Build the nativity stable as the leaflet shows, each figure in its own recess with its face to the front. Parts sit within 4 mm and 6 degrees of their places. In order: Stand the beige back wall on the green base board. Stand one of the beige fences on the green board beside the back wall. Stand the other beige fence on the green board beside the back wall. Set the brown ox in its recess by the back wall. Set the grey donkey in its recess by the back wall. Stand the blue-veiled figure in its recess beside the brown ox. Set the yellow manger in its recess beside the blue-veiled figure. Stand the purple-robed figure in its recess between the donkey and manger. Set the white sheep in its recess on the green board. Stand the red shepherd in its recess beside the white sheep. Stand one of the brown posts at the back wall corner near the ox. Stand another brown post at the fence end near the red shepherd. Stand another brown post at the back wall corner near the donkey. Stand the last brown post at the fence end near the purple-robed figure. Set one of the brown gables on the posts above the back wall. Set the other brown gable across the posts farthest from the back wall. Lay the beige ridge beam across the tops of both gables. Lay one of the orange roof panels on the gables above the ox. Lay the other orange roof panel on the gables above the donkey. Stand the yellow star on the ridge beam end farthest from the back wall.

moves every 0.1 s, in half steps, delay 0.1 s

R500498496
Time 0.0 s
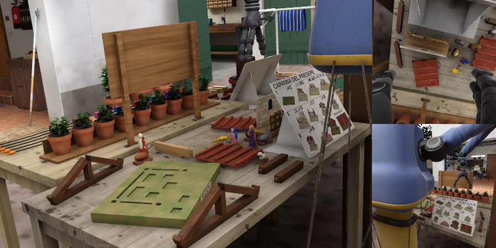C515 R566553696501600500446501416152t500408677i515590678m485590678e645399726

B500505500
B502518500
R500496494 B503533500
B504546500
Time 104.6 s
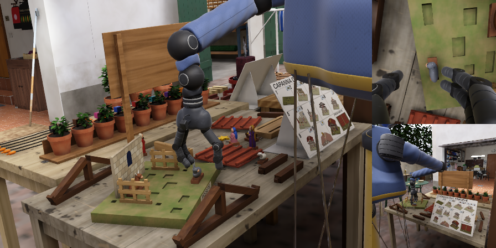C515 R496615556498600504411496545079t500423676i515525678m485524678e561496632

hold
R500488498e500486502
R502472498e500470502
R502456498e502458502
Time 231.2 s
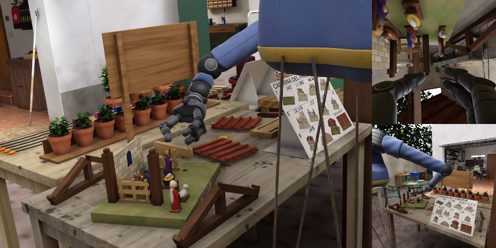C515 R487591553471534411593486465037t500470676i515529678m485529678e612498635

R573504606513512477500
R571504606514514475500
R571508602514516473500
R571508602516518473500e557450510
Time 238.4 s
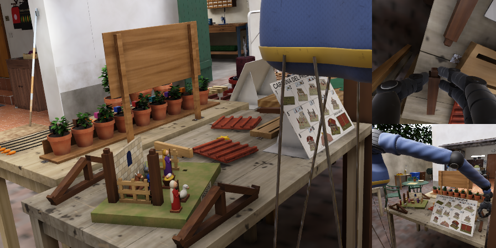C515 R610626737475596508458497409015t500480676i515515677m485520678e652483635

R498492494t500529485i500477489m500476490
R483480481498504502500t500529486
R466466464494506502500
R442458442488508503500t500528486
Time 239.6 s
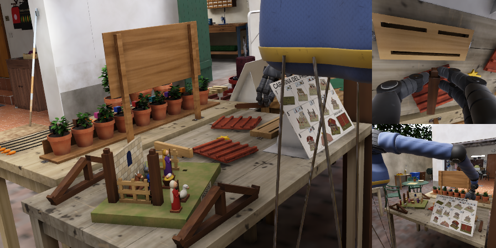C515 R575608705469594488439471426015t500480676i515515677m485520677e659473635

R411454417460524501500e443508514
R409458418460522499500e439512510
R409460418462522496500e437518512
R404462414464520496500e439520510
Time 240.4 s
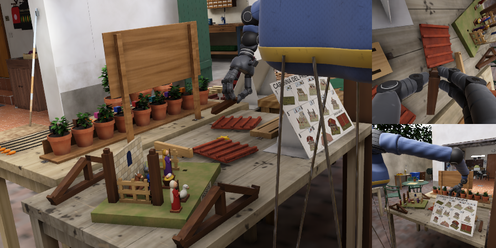C515 R534591668464580452419448474015t500480676i515515677m485520677e639478639

R404468412467516492500e432526504
R406468412465514490500e426526501
R408466412465514488500e424528499
R408464414463514486500e422514499
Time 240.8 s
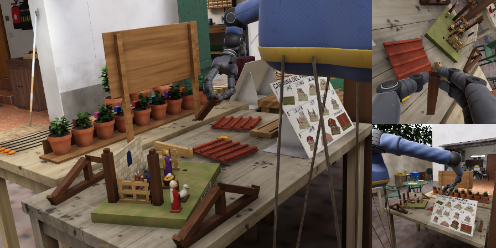C515 R517585652464571440414450492015t500480676i515515677m485520677e630482639

R411462417463514484500e418508499
R411460417463514484500e418506501
R412464415461512482500e415512493
R412466415463510482500e413524487
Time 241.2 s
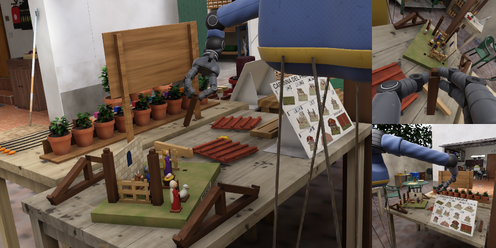C515 R498578634464558427409461514015t500480676i515515677m485520677e616484639

R408472414465510482500e413526485
R406482410469508482500e411524484
R404490410473506484500e408534476
R402498406475504486500e406546466
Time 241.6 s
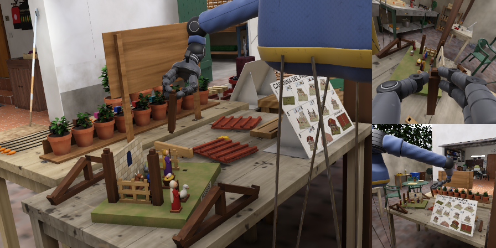C515 R476572614467542416406482528015t500480676i515515677m485520677e595491635

R406506410477504487500e405548462
R417518417481504489500e409546462
R432532432485502491500e417538457
R455550455492502495500e425532463
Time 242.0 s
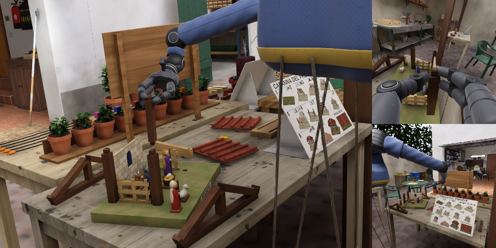C515 R459574599468532411405495532015t500480676i515515677m485520677e581498629

R476564473496502498500t500526488i500479491m500478491e440526466
R493558488t500527487i500478490e454518475
R498540494t500528486m500476490e465510482
R500520496
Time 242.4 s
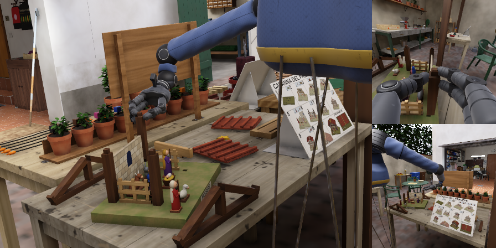C515 R452585593469529410405499533015t500480676i515515677m485520677e569504623

Rt500523489i500481492m500480492
Rt500519492i500484494m500483494
R502496496
Ri500484493
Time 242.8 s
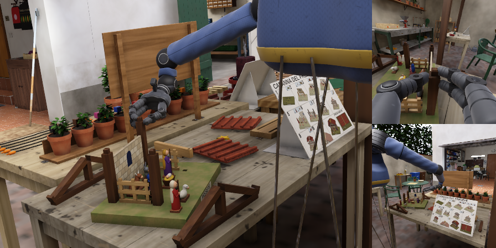C515 R452588593468529410406499533015t500480676i515515677m485520678e568505622

hold
R502498496
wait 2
R502496494
hold
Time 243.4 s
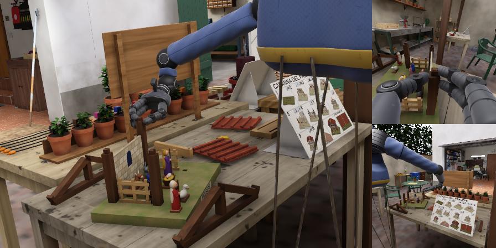C515 R452588593468529410406499533015t500480676i515515677m485520678e568505622

hold
R502498494
R503498492
R503498490498502500500
R503498490
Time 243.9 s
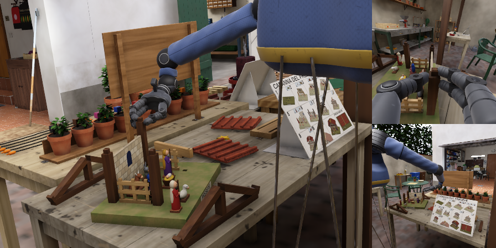C515 R452588592468529410406499533015t500480676i515515677m485520678e569505622

R503500490
R501498492498500500500
R501502492
R500504494
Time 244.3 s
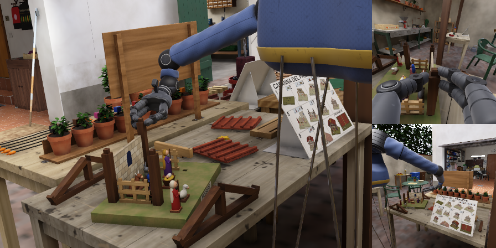C515 R453589591467528410406499534015t500480676i515515677m485520678e571507622

R500506496
R502504496
R502506496
R502506496
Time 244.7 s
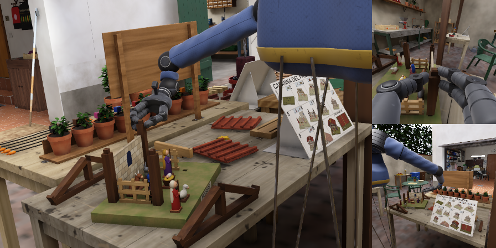C515 R453590591467527410406499534015t500480676i515515677m485520678e570508621

R500508496
R500508496
R500506494
R502506496
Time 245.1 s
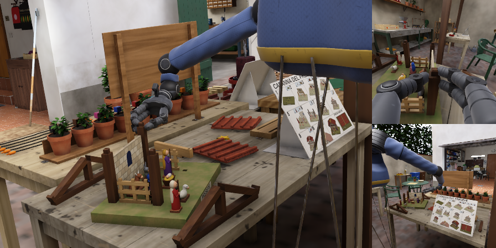C515 R453593591467527410406499534015t500480676i515515677m485520678e568508620

hold
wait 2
Rt500510496i500492497m500491497
Rt500499500i500499500m500499500
Rt500499500i500501500m500501500
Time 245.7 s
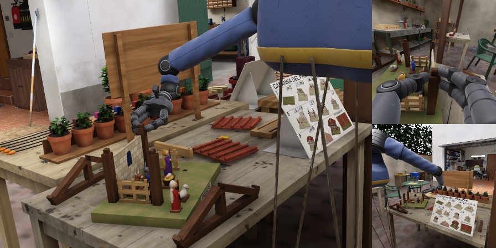C515 R453594591467527410406499534016t500480676i515515678m485520678e568508620

Rt500498500i500503500m500503500
Rt500497500i500504500m500504500
Rt500494500i500510500m500506500
Rt500496500m500504500
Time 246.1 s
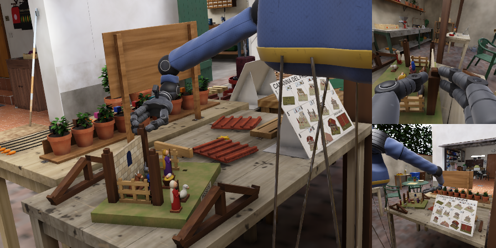C515 R453594591467528410406499534022t500476676i515518678m485523678e568508620

Ri500506500
Rt500499500
hold
R504490502
